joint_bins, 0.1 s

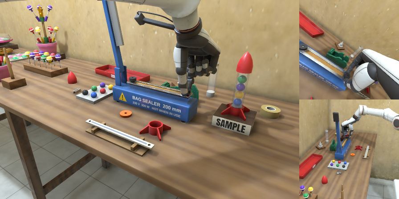R joints 43 28 68 9 68 -68, 642 -405 105, 0 0 -100, 100 -5 0, 9, tips 19 43 176, 23 84 178, 10 63 99, -14 58 89, -30 58 79. Torso joints 262. Base. Camera 59 -600 344, 79 45 -42, 49 -87 0

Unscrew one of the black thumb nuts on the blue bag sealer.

128 128 128 128 128 128 0 127 129 127 128 128 128 128 128 128 128 128 128 128 128 128 128 128 128 128
